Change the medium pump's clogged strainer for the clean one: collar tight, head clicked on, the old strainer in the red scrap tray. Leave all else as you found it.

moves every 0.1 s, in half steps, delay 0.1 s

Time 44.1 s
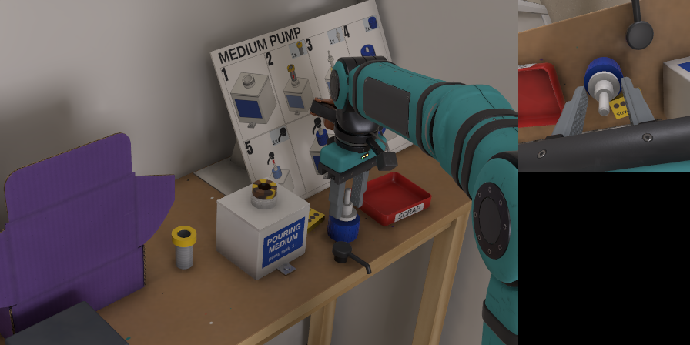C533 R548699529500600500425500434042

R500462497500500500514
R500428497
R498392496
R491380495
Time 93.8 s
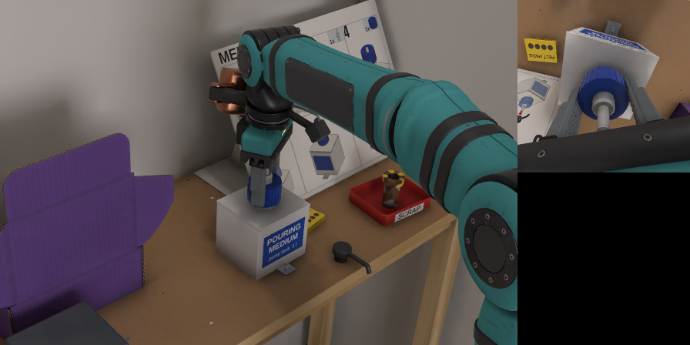C533 R512683515500600500447500415051

R500498497500642500500
R500498497500640500500
R500498496500640500500
R499498496500640500500
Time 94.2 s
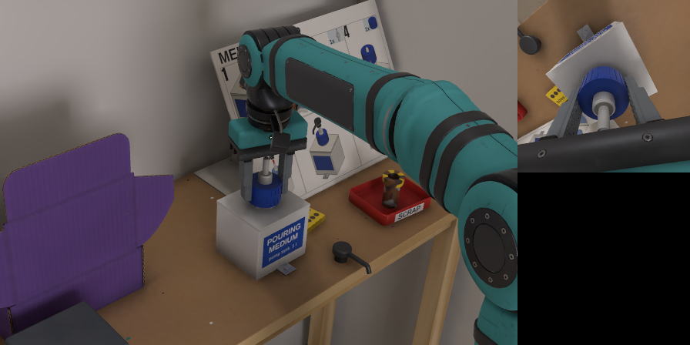C533 R512683515500600500402500481051

R500498496500642500500
R500498496500642500500
R499498496500642500500
R500498496500642500500
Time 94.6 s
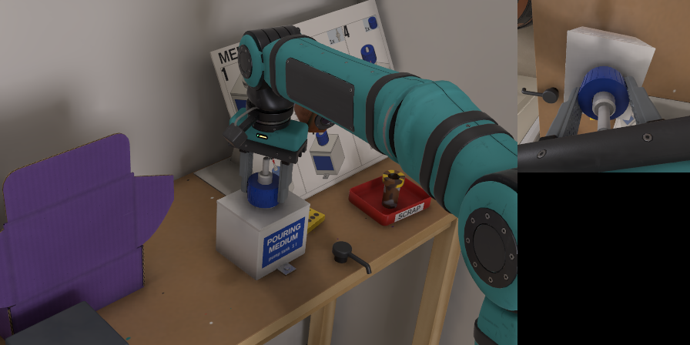C533 R512683515500600500419500559051

R499498496500638500500
R500498497500626500500
R499498497500612500500
R499498498500592500500
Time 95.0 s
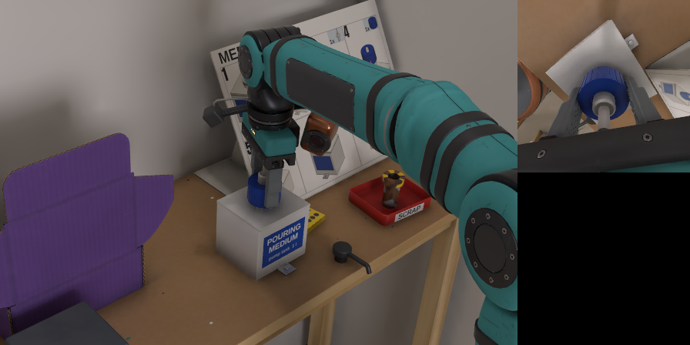C533 R512683515500600500492500600051

R498498496500576500500
R500498496500558500500
R499498496500544500500
R499498496500530500500
